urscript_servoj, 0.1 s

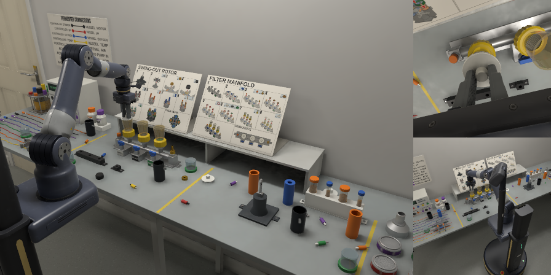R joints -16 46 63 0 71 16, 589 150 199, 0 0 -100, -1 -100 0, 21. Torso joints 576. Base. Camera -588 -1071 853, 76 48 -43, 53 -85 -1
servoj([-0.2757, 0.7945, 1.0976, 0.0007, 1.2458, 0.2865])
rq_move(207)
set_torso([0.576])
set_base([0.000, 0.000, 0.0000])

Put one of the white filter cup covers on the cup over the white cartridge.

rq_move(182)
set_base([0.000, 0.000, 0.0001])
